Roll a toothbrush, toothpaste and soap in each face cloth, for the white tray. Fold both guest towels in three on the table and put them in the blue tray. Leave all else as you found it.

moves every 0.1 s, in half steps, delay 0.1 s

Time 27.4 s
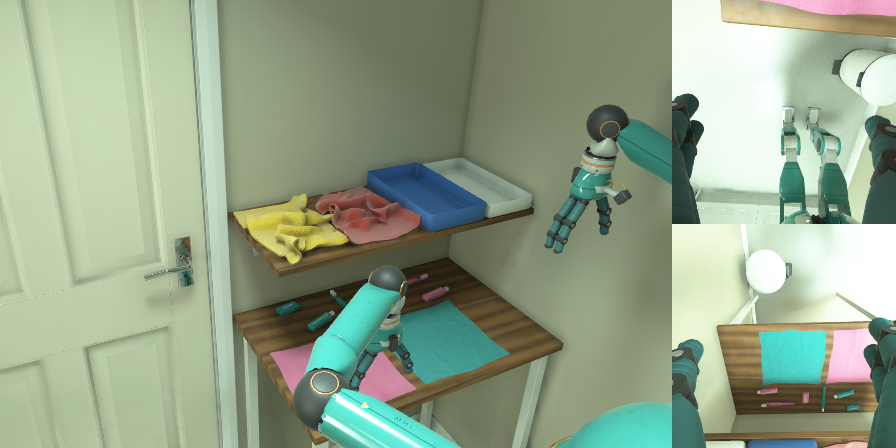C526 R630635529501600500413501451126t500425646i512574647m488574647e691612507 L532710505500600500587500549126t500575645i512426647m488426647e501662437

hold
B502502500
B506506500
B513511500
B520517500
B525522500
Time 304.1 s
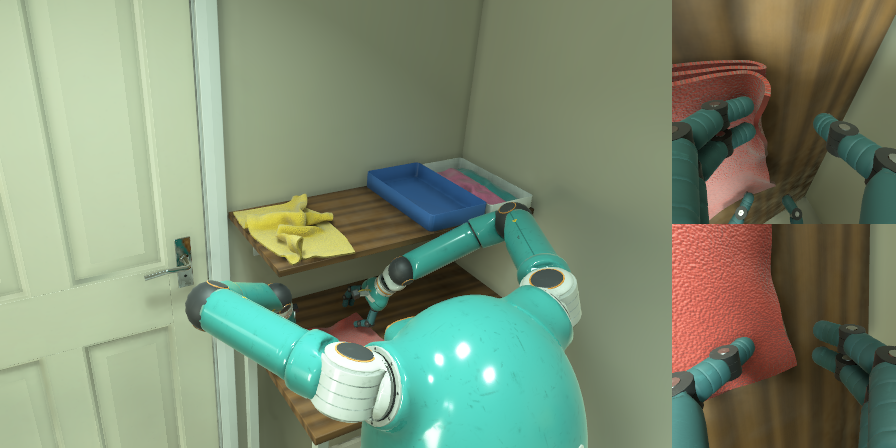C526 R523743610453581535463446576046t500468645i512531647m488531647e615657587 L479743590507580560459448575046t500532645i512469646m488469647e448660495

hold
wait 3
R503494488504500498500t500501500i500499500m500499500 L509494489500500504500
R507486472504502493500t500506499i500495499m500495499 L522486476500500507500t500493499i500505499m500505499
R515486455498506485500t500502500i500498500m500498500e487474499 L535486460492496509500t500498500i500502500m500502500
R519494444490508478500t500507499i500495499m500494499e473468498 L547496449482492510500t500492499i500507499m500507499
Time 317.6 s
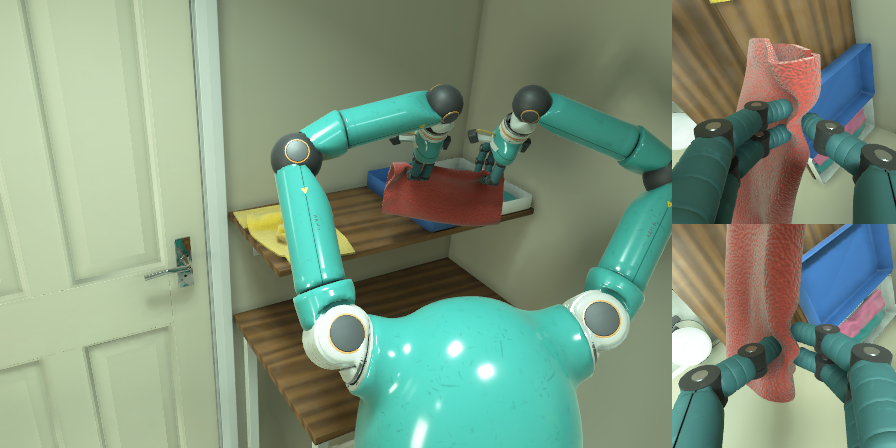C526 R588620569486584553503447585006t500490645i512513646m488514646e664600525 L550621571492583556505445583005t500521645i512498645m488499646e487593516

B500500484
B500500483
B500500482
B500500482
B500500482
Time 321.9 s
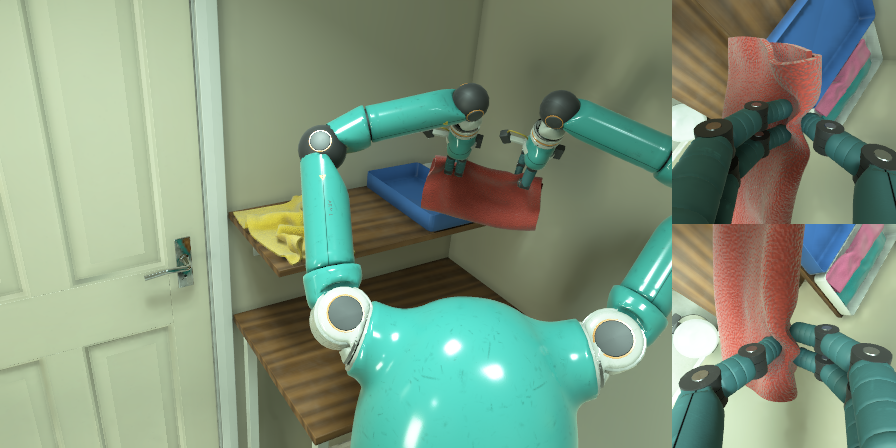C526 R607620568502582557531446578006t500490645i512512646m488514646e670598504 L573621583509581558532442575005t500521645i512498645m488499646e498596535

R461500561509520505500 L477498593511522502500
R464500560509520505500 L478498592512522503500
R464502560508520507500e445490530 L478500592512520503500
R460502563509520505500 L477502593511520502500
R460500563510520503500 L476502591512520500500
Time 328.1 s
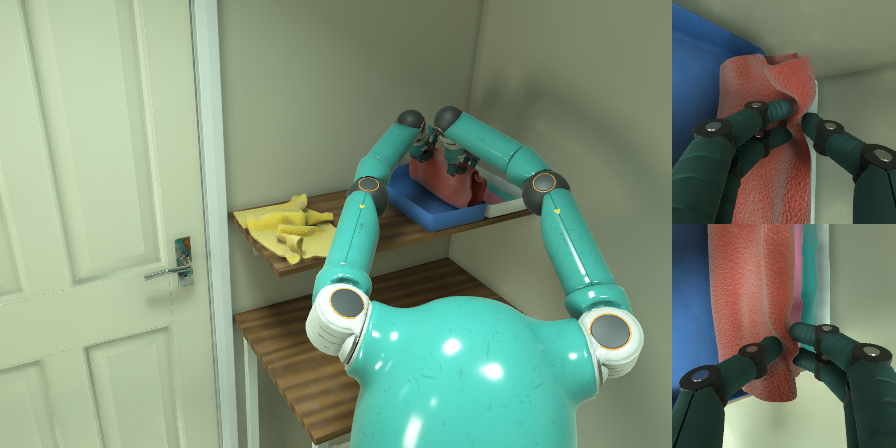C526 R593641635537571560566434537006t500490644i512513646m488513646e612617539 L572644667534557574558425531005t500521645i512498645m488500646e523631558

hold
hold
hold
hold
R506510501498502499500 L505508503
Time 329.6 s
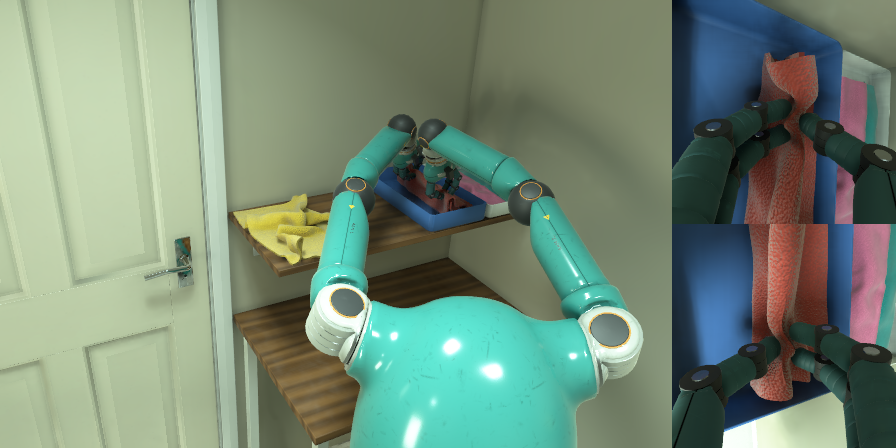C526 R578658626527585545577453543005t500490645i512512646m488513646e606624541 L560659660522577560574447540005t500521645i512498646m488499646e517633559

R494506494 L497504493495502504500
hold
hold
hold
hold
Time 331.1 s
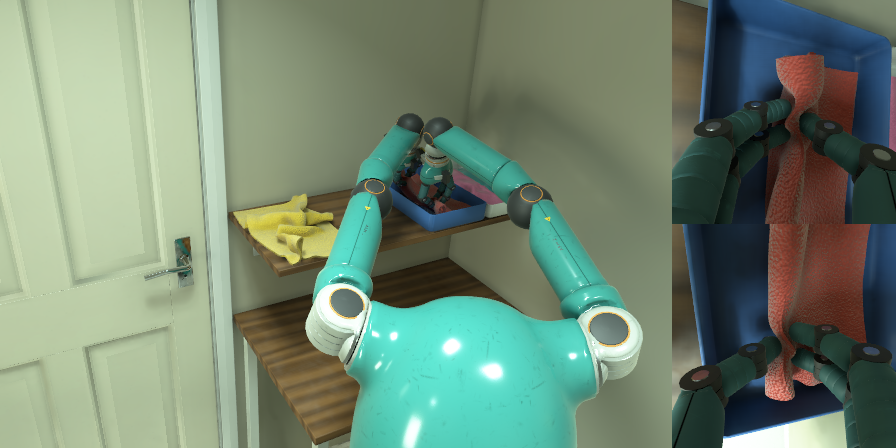C526 R573662624512593536584471546005t500490645i512512646m488513646e606626542 L555662657505583555582465545005t500520645i512497646m488499646e525632557

R499498497t500501499i500500499m500499500 L504496505t500496498i500499499m500499499
R498494496t500492500i500507500m500507500 L501492503t500502500i500487501m500486501e495496501
R498490496t500485501i500512501m500512501 L500488500t500506500i500479500m500478500e486492501
R495486497t500486500i500512501m500512500 L496486500t500507501i500480500m500479500e497492498
R491478495503498499500m500507501e488486488 L495478497503500499500t500505501i500488500e485488498
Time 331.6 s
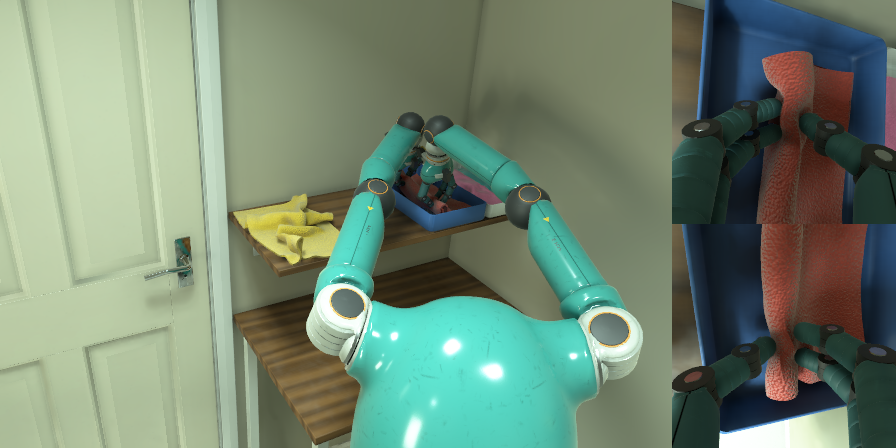C526 R574661623512593535584472546018t500482645i512518646m488518646e605626542 L556661657505583556582465545017t500522645i512487646m488487647e526632557

R491476492505498496500t500497500i500503500m500503500e494480490 L491476495504500498500m500495500e462484501
R487466490508498495500i500501500 L486466492505498496500e446478500
R481466489508498495500 L481468489504498493500e439478501
R479450488512498496500 L478450487506500490500
R477438484515496498500 L476436486507500488500
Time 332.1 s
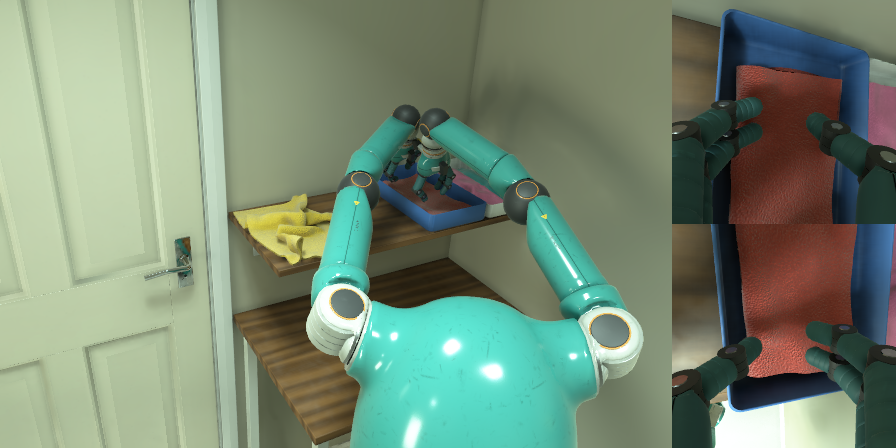C526 R570654622514591539583468546034t500474645i512525646m488525646e603622539 L553653656508581558581461544034t500527646i512475646m488475646e516628557

R478432482518494501500 L476432486506500485500
R480432486520492502500 L478432487506500485500
R491456492 L486456492505500491500
R497486498504498500500 L497486498
R499500502
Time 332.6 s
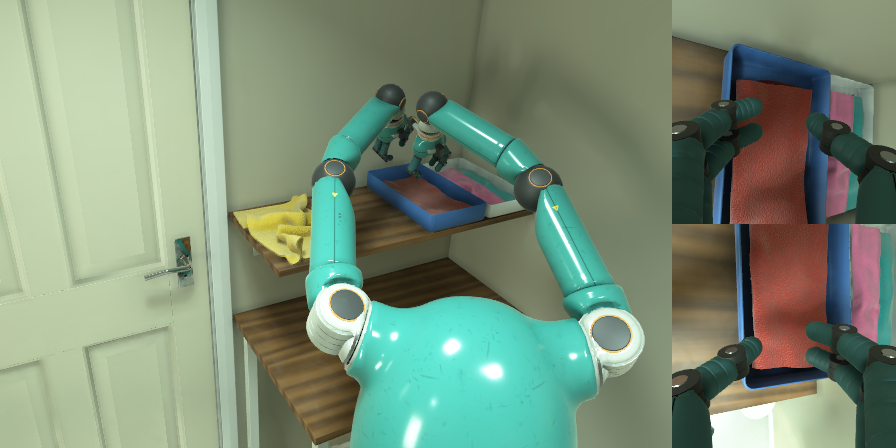C526 R565637618512584553580461545034t500474645i512525646m488525646e606612535 L547637652516576563576449541034t500527646i512475646m488475646e504620555

hold
hold
hold
L498498499
R500502500
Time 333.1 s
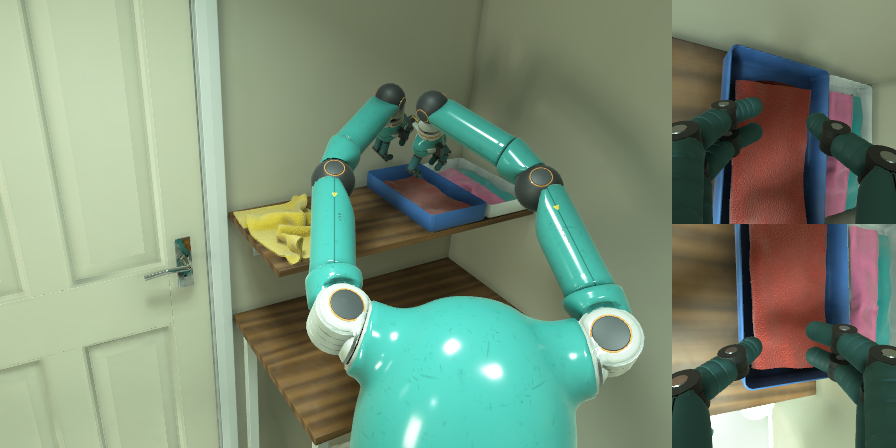C526 R565637618512584553580460545034t500474645i512525646m488525646e606612535 L547637652516576563576449541034t500527646i512475646m488475646e504620555

L500500500
hold
hold
R513500478500490496500 L504500465498494492500
R526502457502480489500 L510502432493488484500
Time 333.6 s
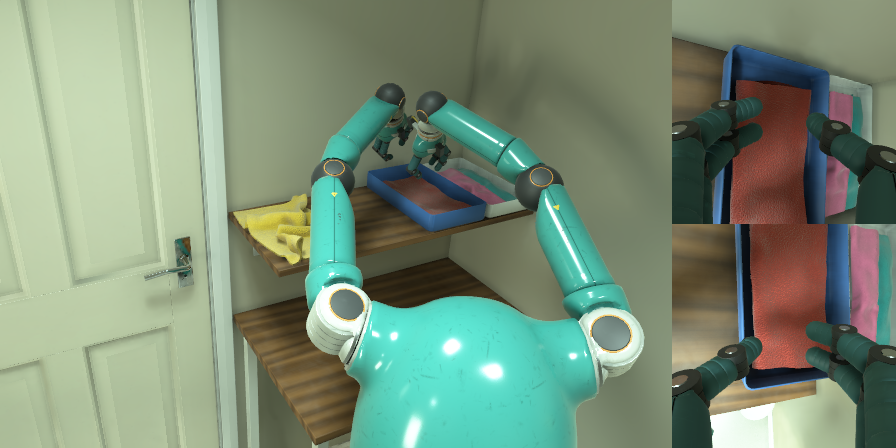C526 R565637618512584553580460545034t500474645i512525646m488525646e606612535 L547637652516576563576449541034t500527646i512475646m488475646e504620555

R533500445501476487500e594464484 L510502413492484481500
R531502444500476488500 L513502412492484481500
R533502448500476488500 L510504417492484481500
R532504449500476488500 L510504420490484482500
R532504449500478488500 L511504418490484482500
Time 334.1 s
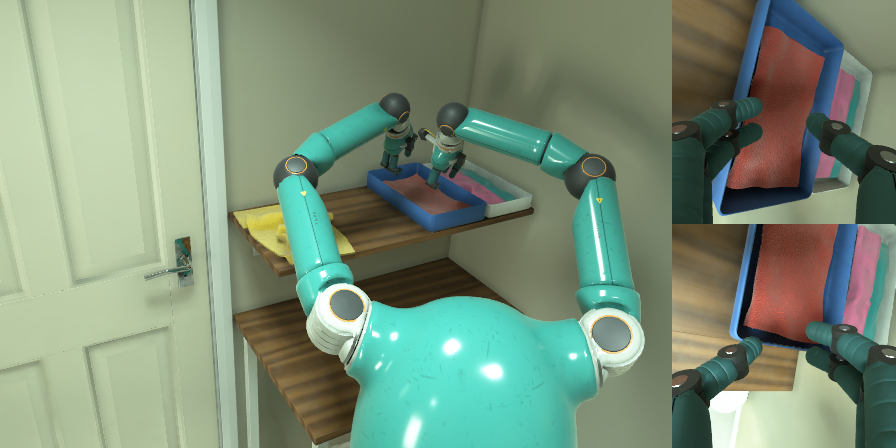C526 R574638604509581557563451560034t500474645i512525646m488525646e628604532 L550637629520576561559441555034t500527646i512475646m488475646e485617549

R532502447500478488500 L512504417491484483500
R532508447501476487500 L511510416492484481500
R531516448501476487500e557492475 L511516416492484481500e466490475
R532522449498478487500e554494476 L511520418490484482500e470490475
R532520449498478487500 L511520418490484482500
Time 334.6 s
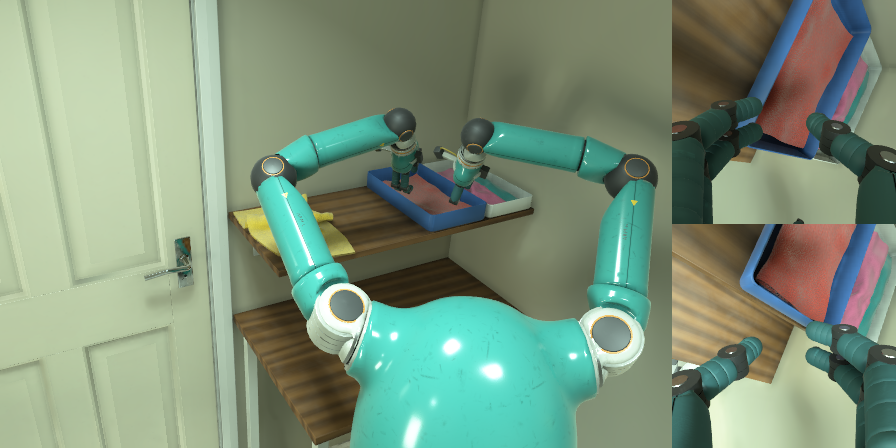C526 R582640590505580560542443571034t500474645i512525646m488525646e645602526 L553640607524577560539436566034t500527646i512475646m488475646e474614542

R532520449501476487500 L511522418491484483500
R531518448501476487500 L511520418491484483500
R532520447500476488500 L511520418491484483500
R530520453500478488500 L510518425491486483500
R519512472 L507514453494492490500
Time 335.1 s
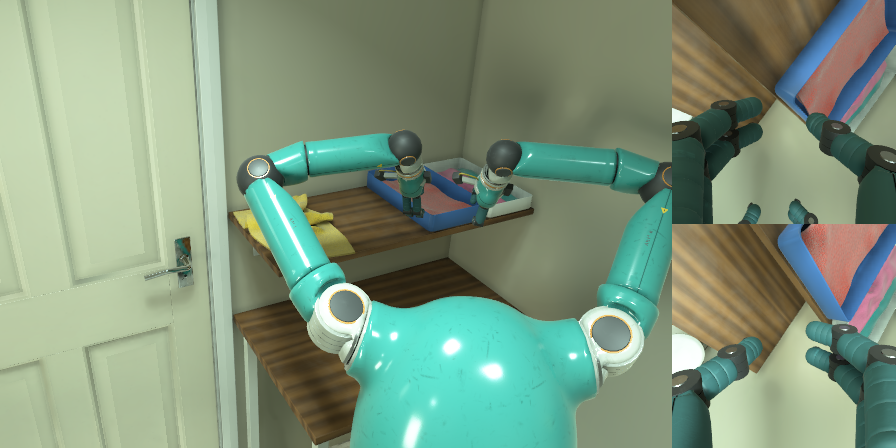C526 R590645577502579562521439577034t500474645i512525646m488525646e660603519 L556645587527577558520437575034t500527646i512475646m488475646e468613537

R506504490499496497500 L503506483498496496500
hold
hold
hold
hold
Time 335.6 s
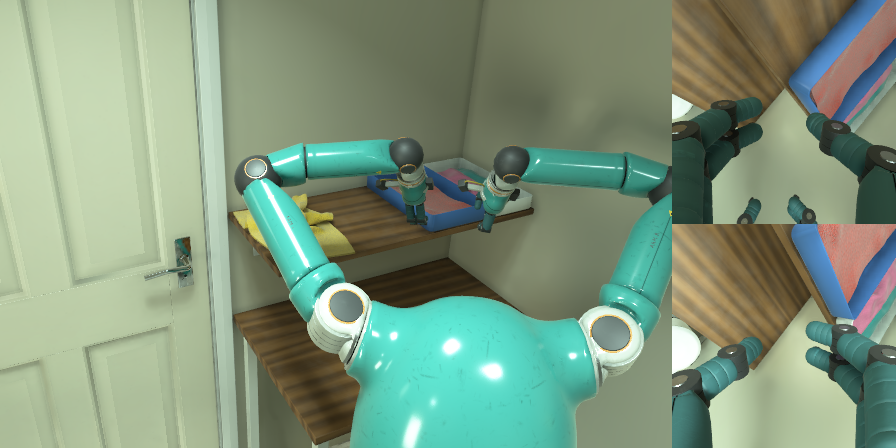C526 R592647573501579562514439578034t500474645i512525646m488525646e663603517 L557647581528577557514438577034t500527646i512475646m488475646e467612536

hold
R501500503 L502500501
hold
hold
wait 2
B500500507
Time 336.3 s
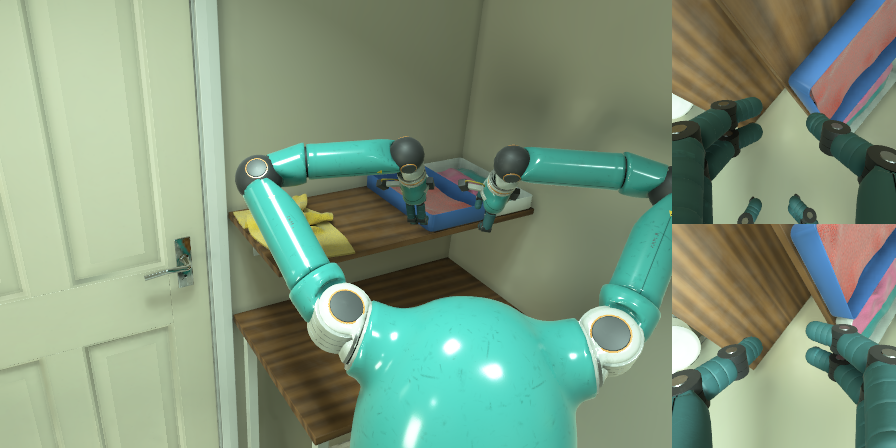C526 R592647573501579562514439578034t500474645i512525646m488525646e663603517 L557647581528577557514438577034t500527646i512475646m488475646e467612537

B500500518
B500500531
B500500543
B500500554
B499499563
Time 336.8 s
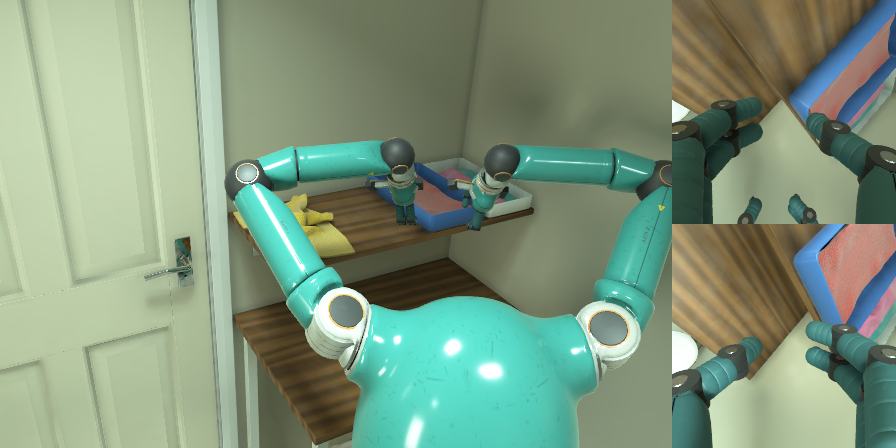C526 R583647575495579562508439579034t500474645i512525646m488525646e659603525 L548647579523577559507438578034t500527646i512475646m488475646e462612528

B499499570
B500500574
B500500576
B500499576
R500500500 B499499574
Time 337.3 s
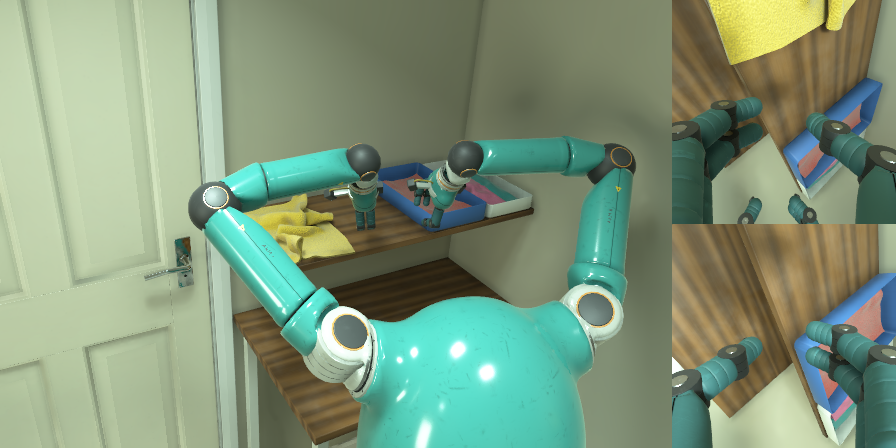C526 R555647576480579558487439578034t500474645i512525646m488525646e641603547 L520647571507577563487438577034t500527646i512475646m488475646e450612499

B500500569
B500500563
B500500554
B500499543
B500499531
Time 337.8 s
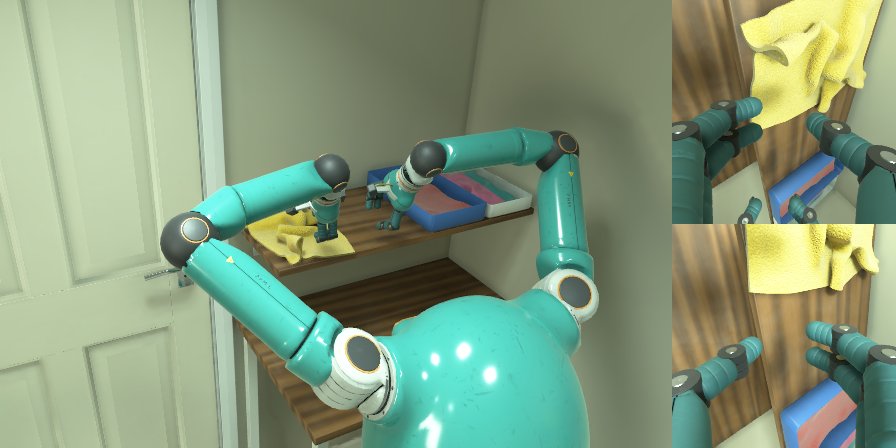C526 R529647570466579551468439572034t500474645i512525646m488525646e620603564 L496647556491577563468438571034t500527646i512475646m488475646e447612469

B500499519
hold
L499500502
B500500490
L500500500 B500500481
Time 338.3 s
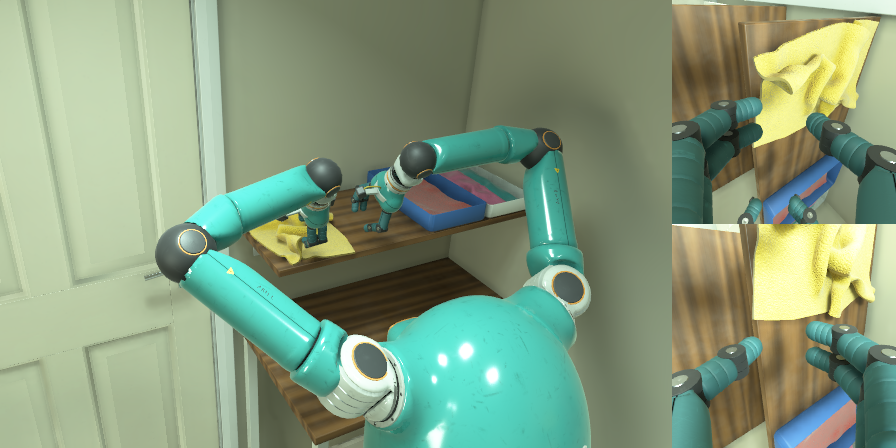C526 R523647567463579549464439570034t500474645i512525646m488525646e614603567 L491647551487577562464438569034t500527646i512475646m488475646e447612462

B499500484
hold
hold
hold
hold
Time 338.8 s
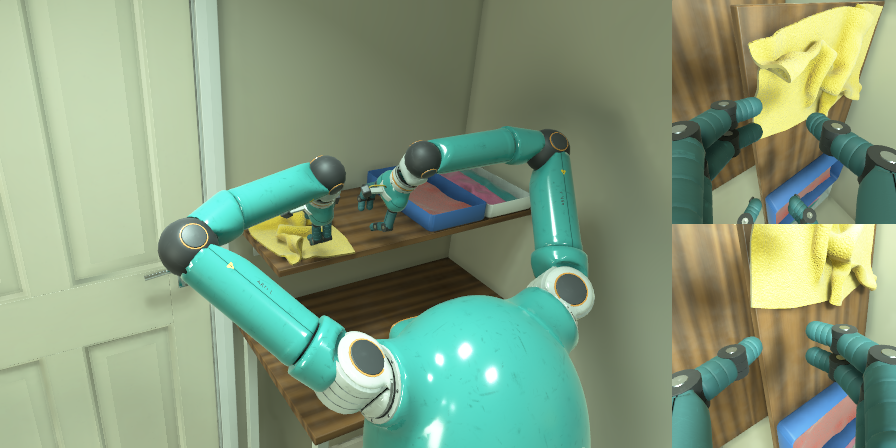C526 R527647569464579550466439571034t500474645i512525646m488525646e617603565 L494647554489577563466438571034t500527646i512475646m488475646e447612466

hold
hold
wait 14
B500500499
B500500496
B500500492
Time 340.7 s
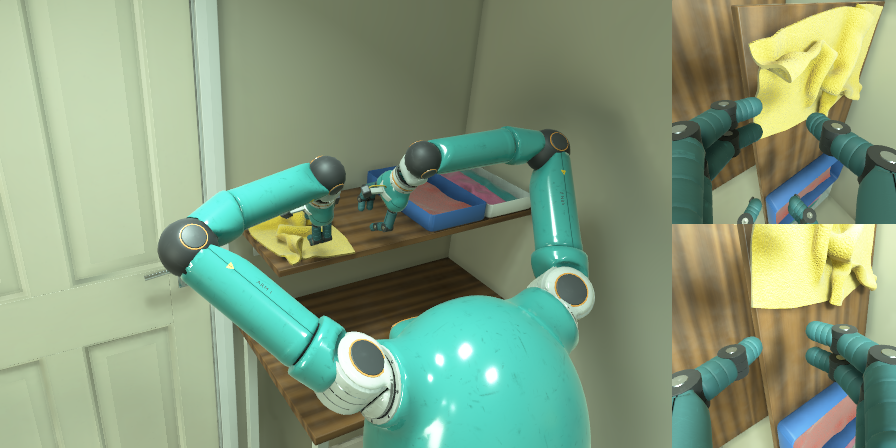C526 R527647569464579551466439571034t500474645i512525646m488525646e618603565 L494647554489577563466438571034t500527646i512475646m488475646e447612466

B500500491
B500500493
B497500503
B487500506
B477500504
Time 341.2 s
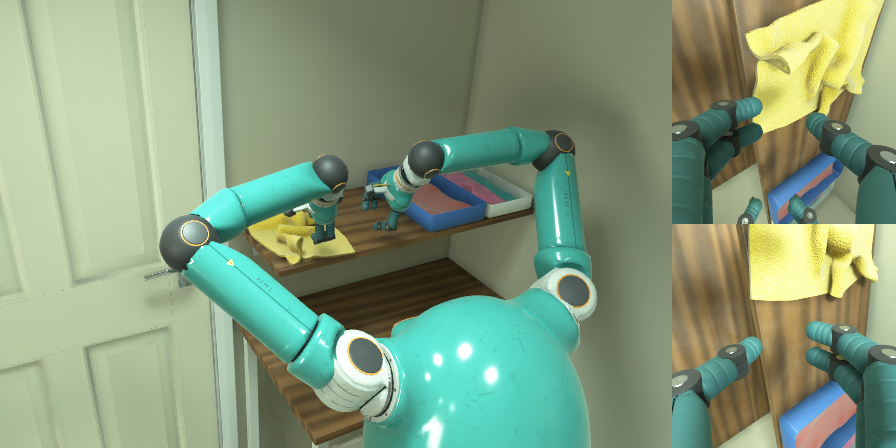C526 R529647569465579551467439572034t500474645i512525646m488525646e620603563 L496647555490577563468438571034t500527646i512475646m488475646e447612468

B474500500
B484500500
hold
hold
hold
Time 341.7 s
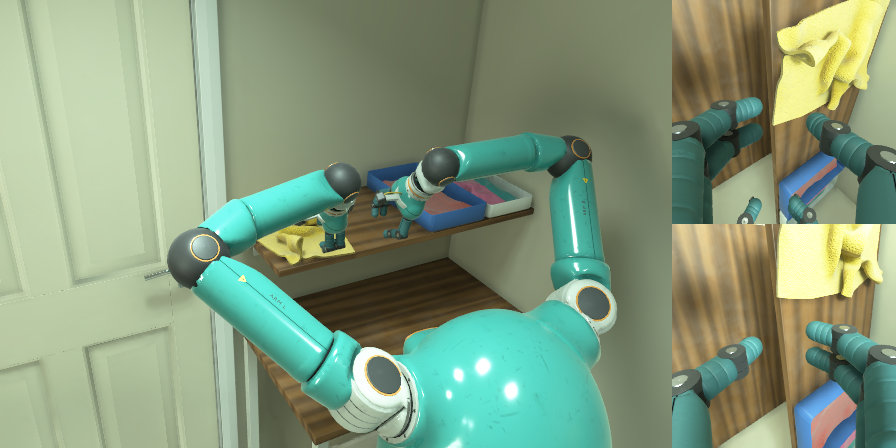C526 R534646559465578551467438571034t500474645i512525646m488525646e623603556 L501646545490577564468437571034t500527646i512475646m488475646e452612459

hold
hold
hold
hold
hold
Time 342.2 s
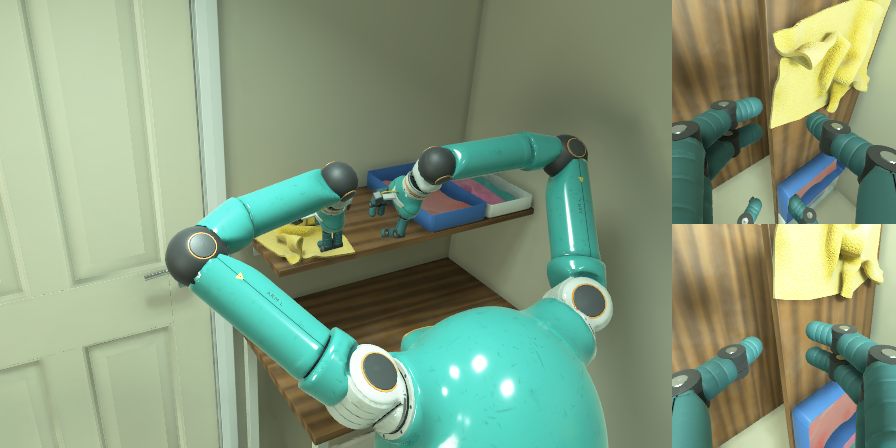C526 R533646561465578551467438572034t500474645i512525646m488525646e623603556 L500646546490577563467437571034t500527646i512475646m488475646e451612459

hold
R481518508504500500500t500497500i500503500m500503500 L481520505505500499500t500502500i500497500m500497500
R460540520507498500500t500489500i500511500m500511500 L459542515508500498500t500511500i500489500m500489500
R447552527507498500500t500487500i500512500m500512500 L444554523509502496500t500512500i500487500m500487500
R448548529509498501500 L444550523511502497500
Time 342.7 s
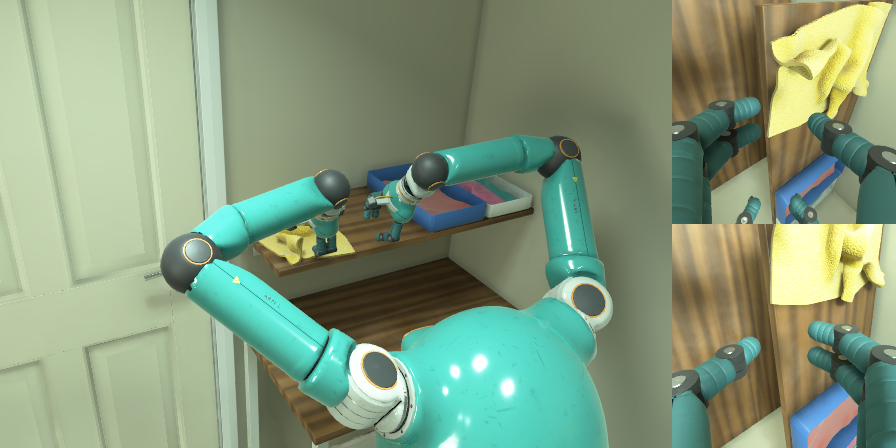C526 R529651563465577553466437570041t500470646i512529646m488529647e619605558 L496651549490575565467436569041t500530646i512472647m488472647e448616458

R451546527511498502500i500505500m500505500 L448548520511502497500i500495500
R456546523511498502500 L455548517511502497500
R468548514 L471548513508502498500
R481548508506500501500e477516507 L490548513507502500500
R491548504e479512504 L502548513507502500500
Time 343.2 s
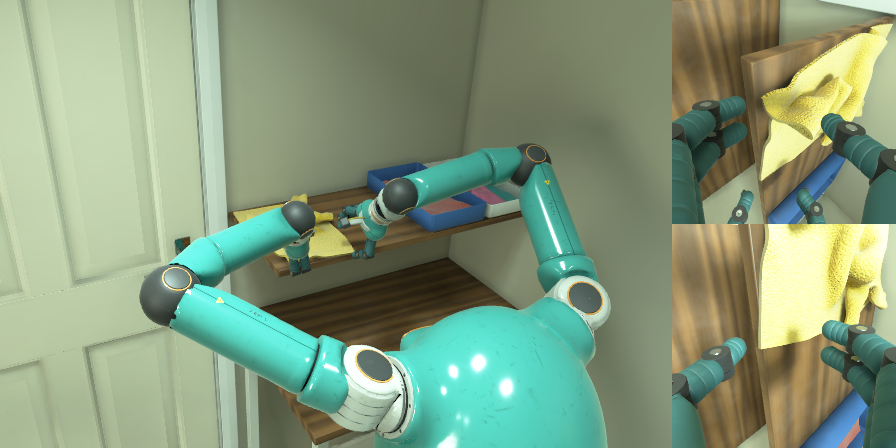C526 R516664570464573558466432565060t500461645i512538646m488538646e607611561 L483664554494569572466431564059t500539646i512462646m488462646e442626452

R492544502504502500500 L505546508505504499500e495516504
R495528501503502502500 L501528503503502499500
R498508499502500501500
R501500498
R500500500
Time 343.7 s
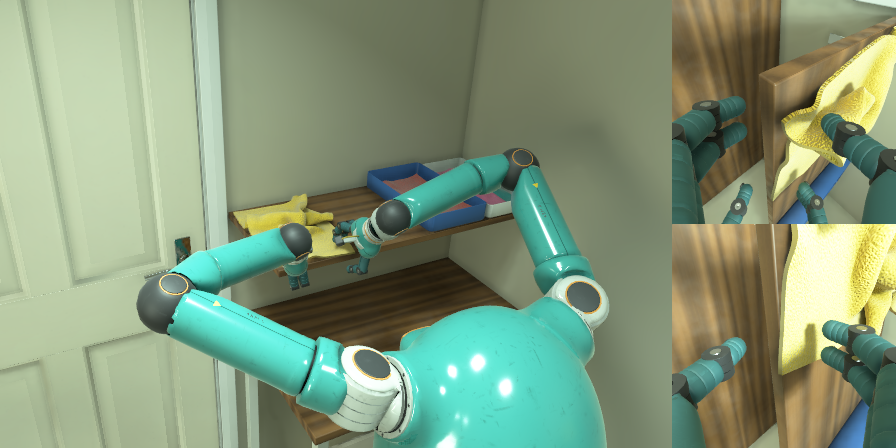C526 R514672571464571561467429562060t500461645i512538646m488538646e603613562 L483673556495566575467428562059t500539646i512462646m488462646e441630453

hold
hold
L499502502
R499500502 L499502502
hold
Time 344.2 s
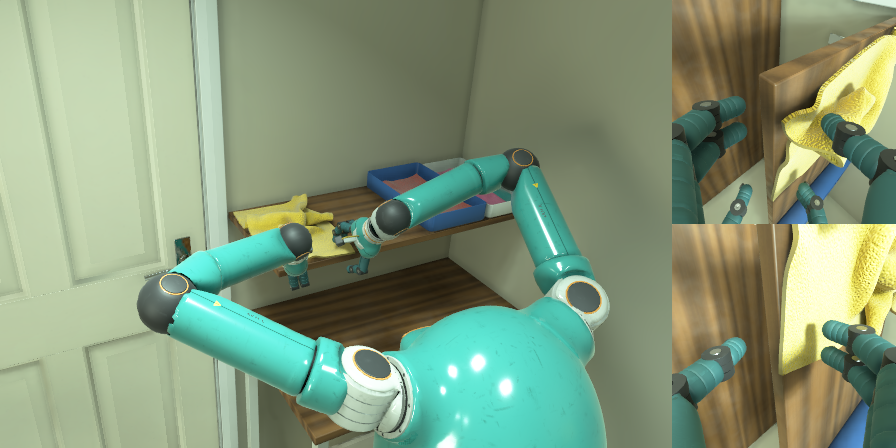C526 R514672571464571561467429562060t500461645i512538646m488538646e602613562 L483673556495566575467429562059t500539646i512462646m488462646e441630453

hold
hold
R498516499 L504516505
R496530500 L509528508
R497530501 L508528507
R500516500 L502516504
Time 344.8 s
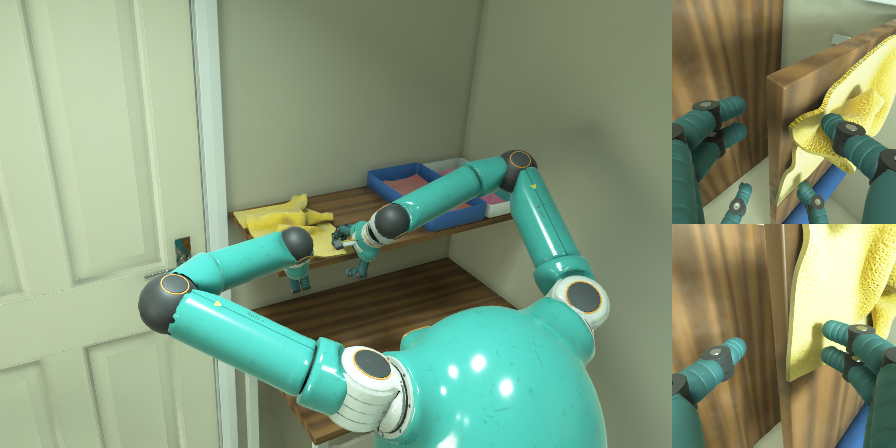C526 R514676571464571561467429562060t500461645i512538646m488538646e601615563 L484676557495567574467429562059t500539646i512462646m488462646e441631455

R501508498
hold
L500502500
R499502502
Rm500498500
R503502502 L499502497
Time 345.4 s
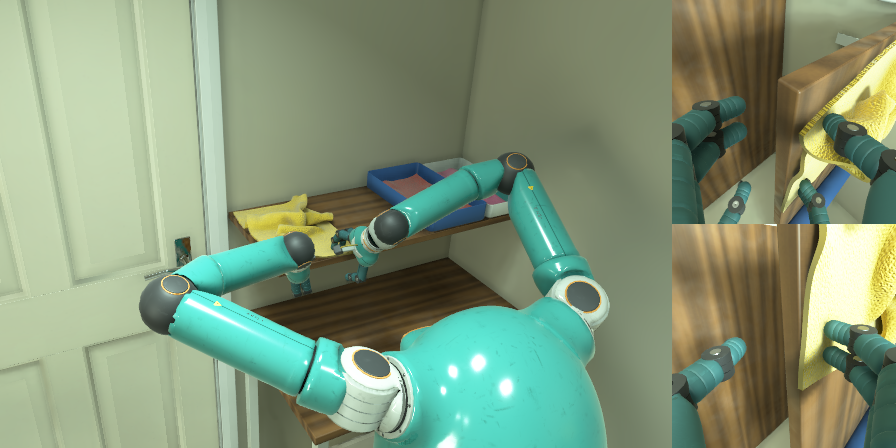C526 R513678571464570561467429562061t500461645i512539646m488539646e601616563 L485678557495566575467428562061t500540646i512462646m488462646e440632455

R509502501i500498500 L500504493t500498499
R515502502m500497500 L499502490
R518502501 L500502488
R521502501m500496500 L499502486499498502500t500497500
R521502501 L499500486t500496500
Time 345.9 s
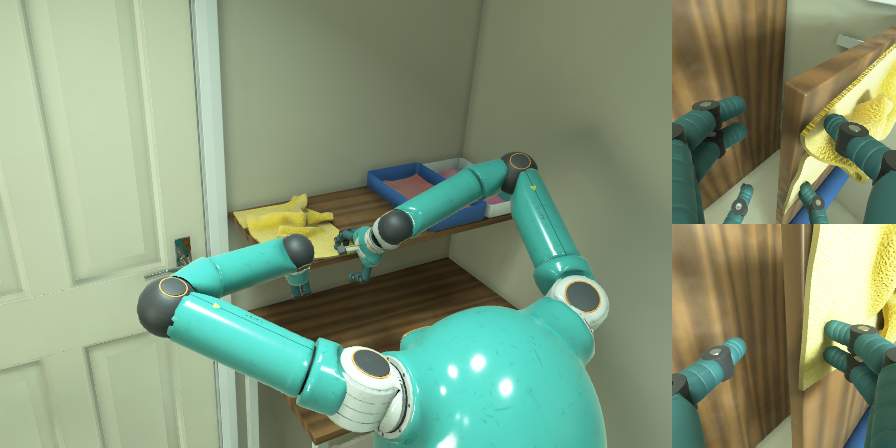C526 R516678571463570561467429562062t500461645i512539647m488540646e603616564 L484679556495566575467428561061t500541645i512462646m488462646e440632454

R521502501i500497500 L499500486
R521502501m500495500 L499500486
R521502501 L499502486497498501500t500496500
R522502502i500497500m500495500 L499502486t500495500
R521502503m500495500 L499502486
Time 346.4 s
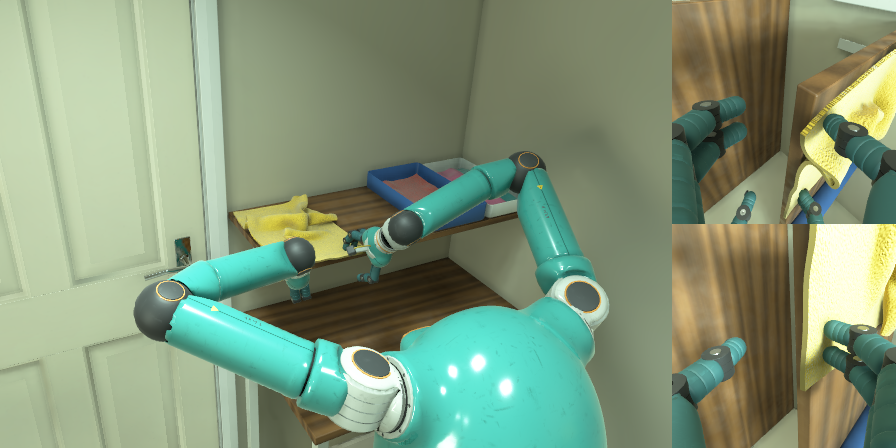C526 R521678571463570561467429562061t500461645i512539647m488539647e608616564 L484678552494566575467428561061t500540645i512462646m488462646e440632451

R521502501i500497500m500495500 L498502485499498502500
R521502501e520494498 L497502486
R520502502m500495500 L498502487t500495500
R513502501
Rm500495500 Lt500495500
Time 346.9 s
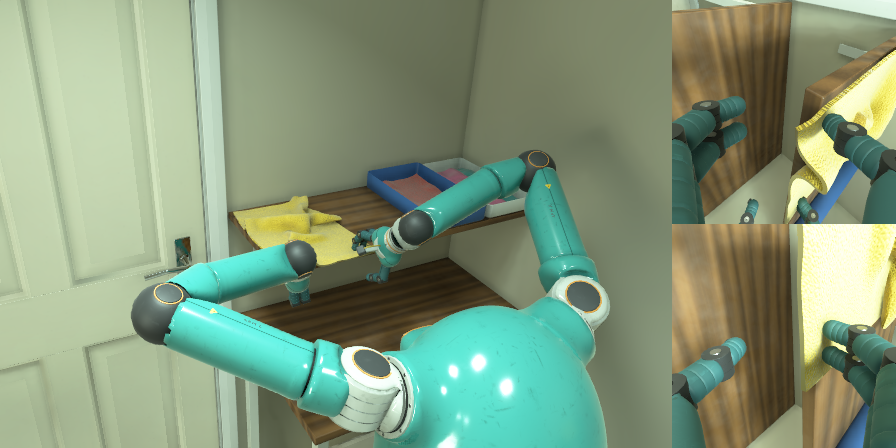C526 R526678571463570561467429562060t500461645i512538647m488539647e613615564 L484678548492567574467428561060t500540645i512462646m488462646e439631448

hold
L500502500
hold
Rt500504500i500494500m500493500 Lt500497499i500504500m500504500
R500494504t500505500i500495500m500494500 L499492502496496502500t500499500i500505500m500505500
R499486506t500505500i500495500m500499500 L500482504495494504500i500505500m500505500
R497482512t500505500i500495500m500501500 L502476515497494505500t500499500i500505500m500505500
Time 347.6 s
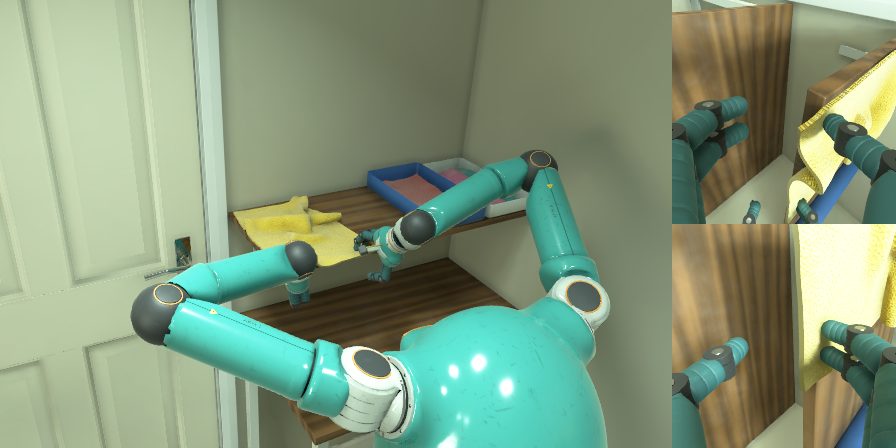C526 R527677571464570561467429562055t500463645i512536647m488536647e613615564 L484678547491567573467429562058t500540645i512465647m488465646e440631448

R495480520t500505500i500495500 L505478526497494505500t500501500i500505500m500505500
R493484524t500505500i500495500 L505484531497494505500i500505500m500505500
R492490521t500505500i500495500 L505488531496494507500i500505500m500505500
R494494515t500505500i500495500 L505492524496492507500i500505500m500505500
R496494511t500505500i500495500 L505494515497492505500i500505500m500505500
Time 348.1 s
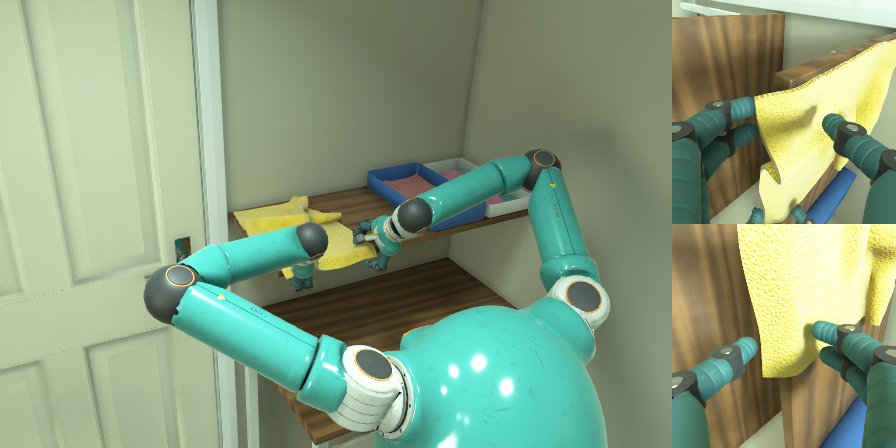C526 R526673576464571561467429563045t500471646i512529647m488537647e615615564 L484673554483569570467429562051t500540646i512472647m488472647e443628458

Rt500505500i500495500 L503496507i500505500m500505500
R500498500t500505500i500495500 L502498501i500505500m500505500
R502498497t500505500i500495500 L500498496i500505500m500505500
R502498497t500505500i500495500 Li500505500m500505500e502492497
R502498497t500505500i500495500 L502498497i500505500m500505500
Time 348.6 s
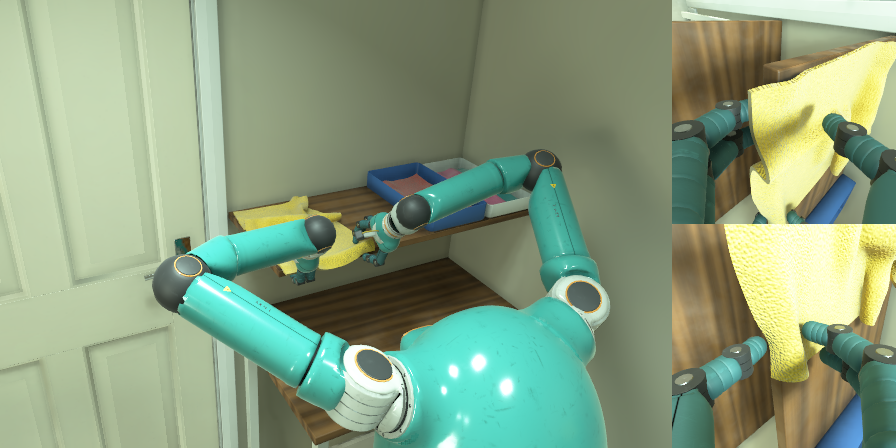C526 R525672577464571561467429562034t500478646i512521647m488537647e615614564 L485672555479570569467429562043t500540646i512479647m488479647e444627462

R502498497t500505500i500495500 L502498497i500505500m500505500
R500498496t500505500i500494500 Li500505500m500505500
R500500496t500505500i500494500 L501500498i500505500m500505500
R502502497t500505500i500494500 L502500497i500505500m500505500
R502500497t500505500i500494500 L502500497i500505500m500505500
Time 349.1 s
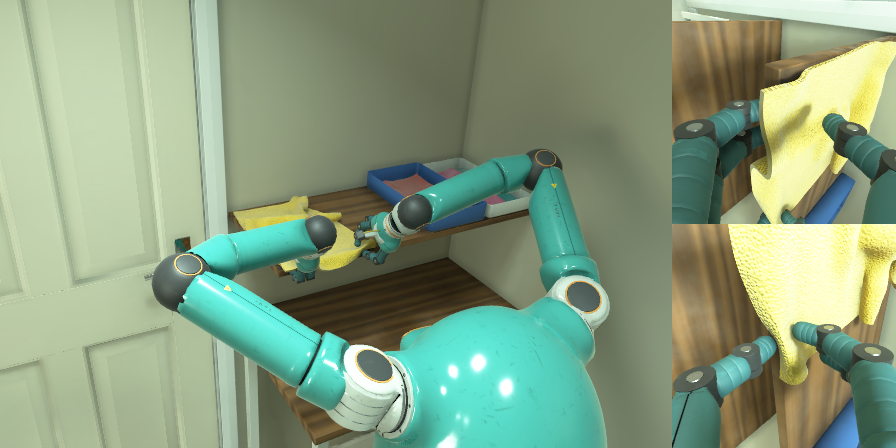C526 R526672576464571561467429562022t500486646i512514647m488537647e615614564 L485671554479570569467429562036t500540646i512486647m488486647e445625461

R502500497t500505500i500494500 L502502497i500505500m500505500
Rt500505500i500494500 Li500505500m500505500
R500502500t500506500i500493499 Li500505500m500505500
Rt500507500i500492499 Li500505500m500505500
Rt500504499i500495498m500499500 Li500506500m500505500
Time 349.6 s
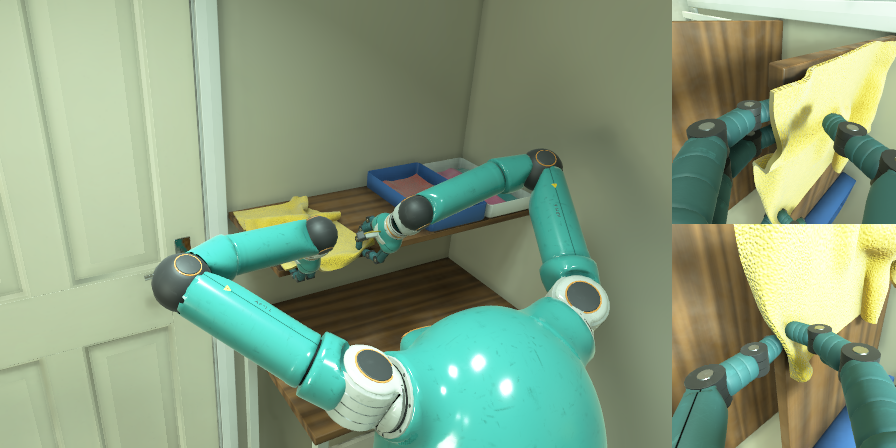C526 R526672575464571561467429562015t500491647i512509648m488537647e616614564 L486671554479570569467429562029t500540646i512493647m488493647e445625461

Rt500515492i500486493m500489498 Li500505500m500505500
Rt500526485i500476488m500479496 Lt500493499i500504498m500504498
Rt500532478i500470483m500475493 Lt500492499i500504497m500504498
Ri500470484m500482495 Lt500493499i500505497m500503498
Rt500531480i500468484 Lt500495500i500504499m500503499
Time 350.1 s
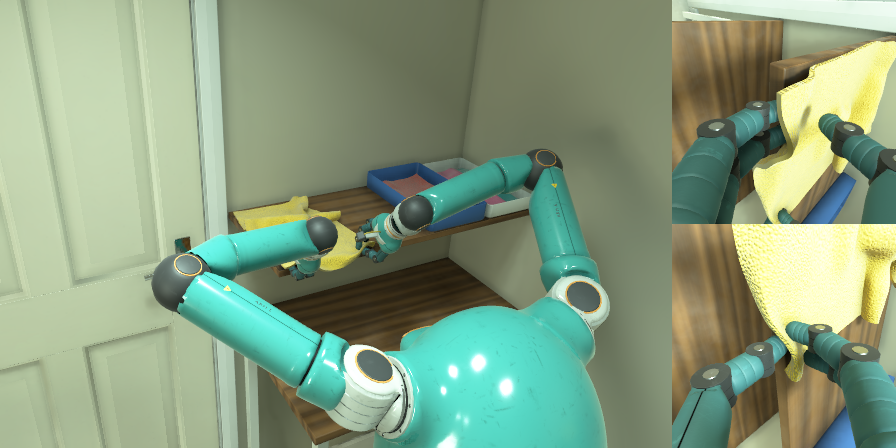C526 R526672575464571561467429562002t500495646i512509648m488520644e616614564 L486671554479570569467429562018t500535645i512499646m488500645e445625461

Lt500498501i500500502m500499502
Lt500496501m500499502
Ri500467483m500491497 Lt500496500i500498501
Rt500531479m500490497 Lt500495500
Lt500495500
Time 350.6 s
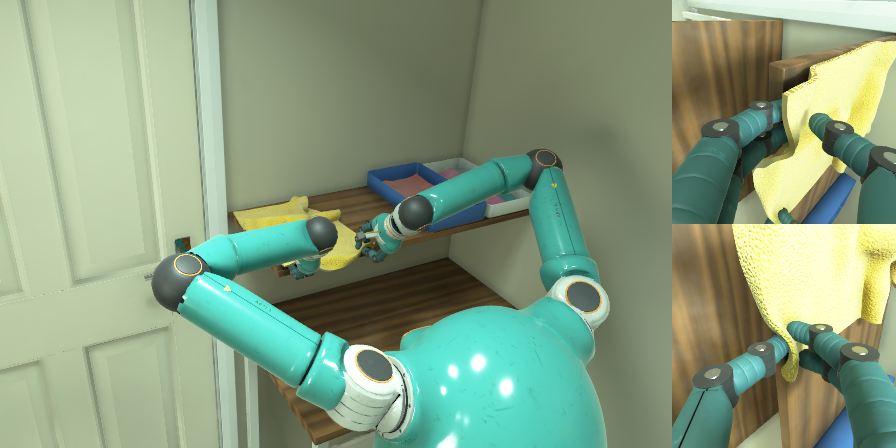C526 R526672575464571561467429562001t500496646i512510649m488518643e616614564 L486671554479570569467429562011t500529645i512500647m488500647e445625461

Lt500495500
Lt500495500
Lt500495500
Lt500495500
Lt500495500
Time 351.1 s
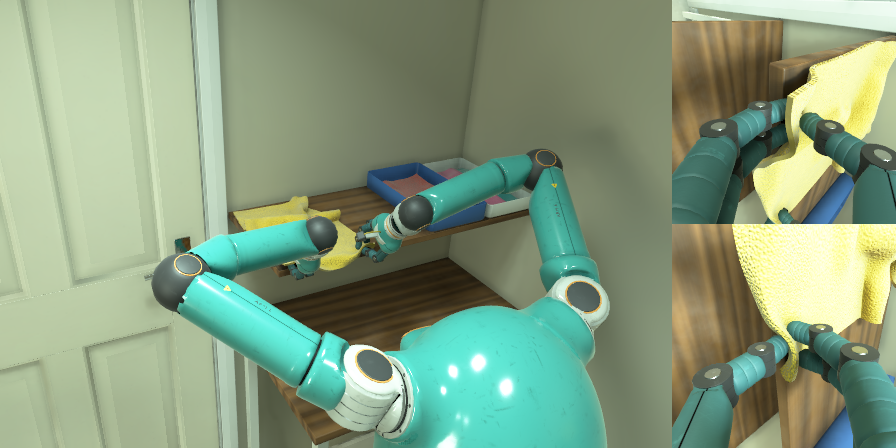C526 R526672575464571561467429562001t500496646i512510649m488517643e616614564 L486671554479570569467429562003t500520645i512500646m488500647e445625461

Lt500495500
Lt500495500
Lt500495500
Lt500494500
Lt500494499
Lt500493499
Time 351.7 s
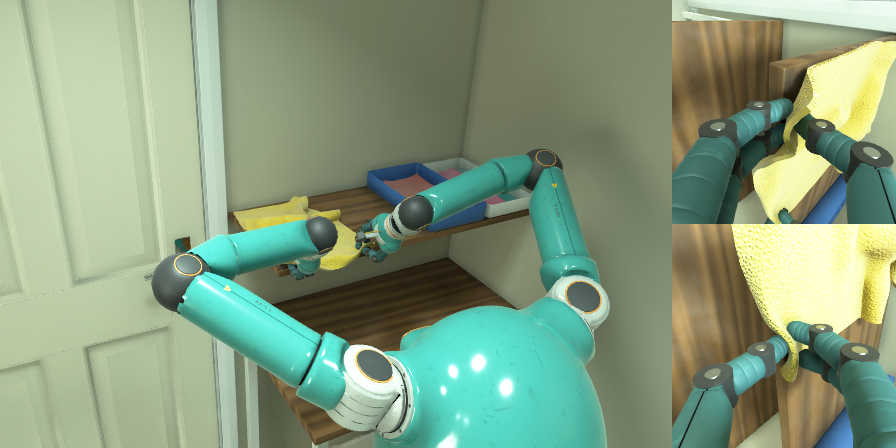C526 R526672575464571561467429562001t500496646i512510649m488517643e616614564 L486671554479570569467429562000t500514646i512498647m488498648e445625461

Lt500490496i500507497m500508496
Lt500479489i500516491m500517490
Lt500470481i500524486m500525485
Lt500470481i500524486m500524485
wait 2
R501492498e503490495 L501492498t500471482
R503484499e505486491 L499484497
R503478499 L499480497
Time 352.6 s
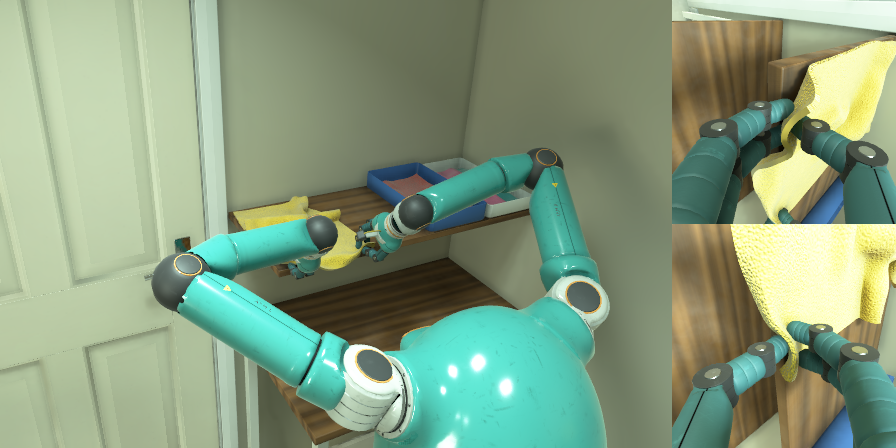C526 R526671575464571561467429563001t500496646i512510649m488517643e616613564 L486671554479570569467429562000t500511645i512500646m488500646e445625461

R503478499 L499478497
R505468499 L500468496
R507454497 L501456494499498502500
R509448496 L501448494
R509450496 L503448495498498503500
